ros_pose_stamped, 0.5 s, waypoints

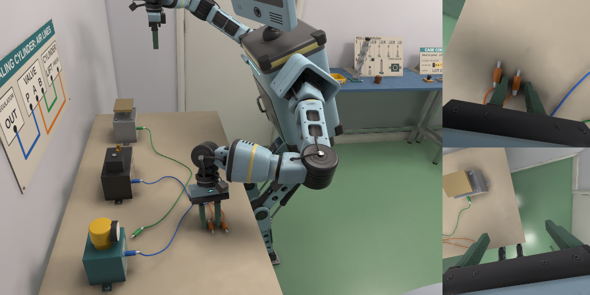R 550 -190 340, 0 -1 -100, 0 -100 1, 110. L 412 547 16, -4 42 -91, 99 11 0, 32. Base. Camera 536 1170 715, -18 -81 -56, -98 18 6
right_pose: {position: {x: 0.5498, y: -0.1900, z: 0.3404}, orientation: {x: 1.000, y: 0.000, z: 0.000, w: 0.006}}
right_gripper: {position: 0.1100}
left_pose: {position: {x: 0.4124, y: 0.5466, z: 0.0158}, orientation: {x: -0.651, y: -0.728, z: -0.144, w: 0.158}}
left_gripper: {position: 0.0325}
base: {forward: 0.0000, left: 0.0000, turn_left: 0.000}

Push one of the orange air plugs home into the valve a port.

right_pose: {position: {x: 0.5496, y: -0.1898, z: 0.3400}, orientation: {x: 1.000, y: -0.001, z: 0.000, w: -0.001}}
left_pose: {position: {x: 0.4125, y: 0.5475, z: 0.0192}, orientation: {x: -0.651, y: -0.728, z: -0.144, w: 0.159}}
left_gripper: {position: 0.0005}
base: {forward: 0.0000, left: -0.0002, turn_left: 0.000}
